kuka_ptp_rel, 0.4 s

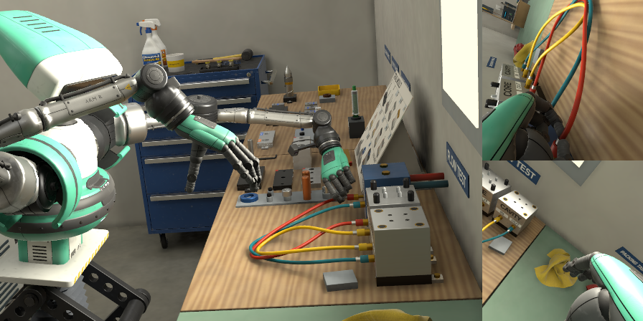R joints 9 116 27 124 101 -69 46, 437 -263 1143, 0 0 -100, 100 0 0, 96, tips 15 -12 123, 21 106 124, 4 106 125, -13 107 122, -28 104 102. L joints 94 43 -97 46 140 -68 -120, 657 294 891, 43 -10 -90, 19 98 -2, 0, tips 17 -36 106, 19 -55 108, 6 -46 63, -10 -44 55, -22 -42 51. Torso joints 229. Base. Camera 646 -1456 1537, -14 95 -28, 99 11 -10

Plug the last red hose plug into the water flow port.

R: PTP_REL {A1 -0.48, A2 0.31, A3 0.08, A4 -0.33, A5 0.06, A6 0.32, A7 -0.11}
L: PTP_REL {A1 -0.87, A2 -4.92, A3 0.96, A4 -8.76, A5 0.45, A6 -3.11, A7 -2.36}
L: SET_thumb({thumb_x 0.7, thumb_y -3.3, thumb_z -1.7})
L: SET_index({index_x 0.8, index_y 2.4, index_z -2.2})
SET_base({forward -0.3, left 0.0, turn_left 0.03})
